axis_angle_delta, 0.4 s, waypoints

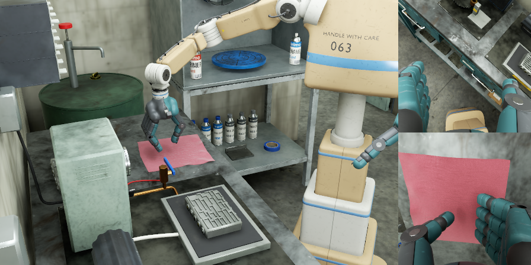R 308 -638 62, -4 3 -100, 67 -74 -5, 45, tips 0 -36 179, 43 35 183, 14 35 183, -14 35 183, -43 35 183. L 593 176 249, 53 -21 -82, -6 -98 21, 156, tips 0 97 180, 43 -93 183, 14 -93 183, -14 -93 183, -43 -93 183. Camera 1656 127 837, -82 -38 -44, -41 91 -2

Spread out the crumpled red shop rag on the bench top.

right position: -2.4 2.6 -1.7; rotation: -0.54 -0.64 -0.55 3.9; gripper: 4.7; thumb: 0.0 -0.2 0.0; index: 0.0 0.0 0.0; middle: 0.0 0.0 0.0; ring: 0.0 0.0 0.0; little: 0.0 0.0 0.0
left position: 0.2 0.0 -0.1
